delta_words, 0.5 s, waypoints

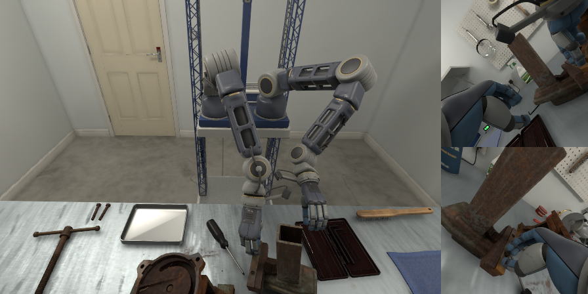R 101 588 363, 17 98 -11, -40 -3 -92, 14, tips 13 26 103, 20 52 105, 5 52 105, -9 34 55. L 258 555 415, -6 82 -57, -5 57 82, 30, tips 13 -18 105, 18 -61 105, 3 -60 105, -10 -61 102. Camera 667, 0 57 82, 100 0 0

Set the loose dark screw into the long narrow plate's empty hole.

R left 8 up 26 away 4 tipaway 0 open 9t499493502i500507500m500507500r500500500 L right 0 open 1t500500499i500499500m500500500r500500500
